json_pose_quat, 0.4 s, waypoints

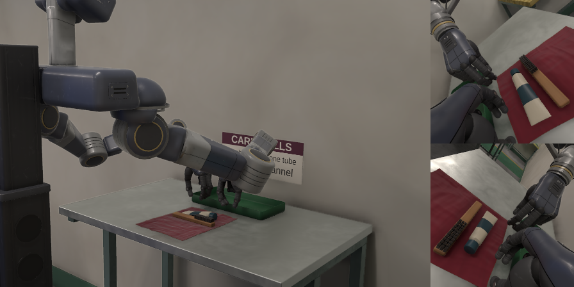R 589 -81 55, 0 0 -100, 4 100 0, 26, tips 15 26 124, 24 67 126, 6 67 125, -10 40 66, -22 39 60. L 591 63 55, 0 0 -100, -2 100 0, 37, tips 15 -21 124, 23 -73 125, 6 -73 125, -10 -41 66, -21 -39 60. Base. Camera -655 -1017 521, 77 62 -17, 63 -78 2
{"right": {"position": [0.589, -0.081, 0.055], "rotation": [0.000, -0.021, -1.000, 0.000], "gripper": 0.026, "thumb": [0.015, 0.026, 0.124], "index": [0.024, 0.067, 0.126], "middle": [0.006, 0.067, 0.125], "ring": [-0.010, 0.040, 0.066], "little": [-0.022, 0.039, 0.060]}, "left": {"position": [0.591, 0.063, 0.055], "rotation": [0.002, 0.011, -1.000, 0.001], "gripper": 0.037, "thumb": [0.015, -0.021, 0.124], "index": [0.023, -0.073, 0.125], "middle": [0.006, -0.073, 0.125], "ring": [-0.010, -0.041, 0.066], "little": [-0.021, -0.039, 0.060]}, "base": [0.000, 0.000, 0.000]}

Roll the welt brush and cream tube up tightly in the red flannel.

{"right": {"position": [0.590, -0.082, 0.038], "middle": [0.006, 0.067, 0.126], "little": [-0.021, 0.039, 0.060]}, "left": {"position": [0.592, 0.062, 0.036], "rotation": [0.002, 0.012, -1.000, 0.000], "gripper": 0.029, "thumb": [0.015, -0.025, 0.124], "index": [0.023, -0.069, 0.125], "middle": [0.006, -0.069, 0.125], "ring": [-0.010, -0.041, 0.065]}}
